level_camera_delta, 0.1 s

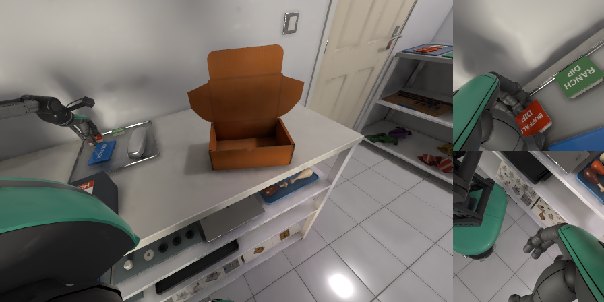R 395 380 -1, 7 88 -47, -67 39 64, 60, tips 15 9 124, 24 85 125, 6 85 125, -9 41 66, -22 39 59. L -568 356 539, 1 100 0, 42 0 -91, 31, tips 16 -23 124, 21 -71 126, 4 -68 125, -13 -66 121, -27 -66 109. Base. Head 32 33. Camera 1275, -5 65 76, 100 8 0

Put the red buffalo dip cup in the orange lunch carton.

R500500500500500500501t500500500i500501500m500500501r500500500l500500500 L500476500499500500485t501484496i500512497m500505499r500503499l500500500 B500500500 E499501
